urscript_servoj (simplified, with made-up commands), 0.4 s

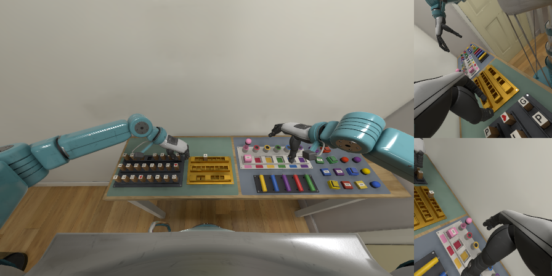R joints 27 71 -34 134 48 -66 39, 399 -272 202, 0 0 -100, 96 30 0, 96, tips 15 -12 123, 21 106 124, 4 106 125. L joints 59 44 -78 100 88 -52 -44, 406 113 99, 1 0 -100, -1 100 0, 11, tips 15 -28 124, 15 -65 125, 7 -43 72. Torso joints 396. Base. Head 0 53. Camera 115 0 624, 61 0 -80, 0 -100 0
right: servoj([0.4683, 1.2311, -0.5891, 2.3364, 0.8382, -1.1481, 0.6769])
right: rq_move(0)
right: set_thumb([0.015, -0.012, 0.123])
right: set_index([0.021, 0.106, 0.124])
right: set_middle([0.004, 0.106, 0.125])
left: servoj([1.0339, 0.7652, -1.3637, 1.7496, 1.5351, -0.9150, -0.7647])
left: rq_move(226)
left: set_thumb([0.015, -0.028, 0.124])
left: set_index([0.015, -0.065, 0.125])
left: set_middle([0.007, -0.043, 0.072])
set_torso([0.396])
set_base([0.000, 0.000, 0.0000])
set_head([0.0011, 0.9202])

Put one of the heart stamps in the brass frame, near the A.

right: servoj([0.4672, 1.2301, -0.5903, 2.3357, 0.8362, -1.1483, 0.6769])
left: servoj([0.9521, 1.0553, -1.3259, 1.8658, 1.6875, -0.8967, -0.9914])
left: set_middle([0.006, -0.043, 0.073])
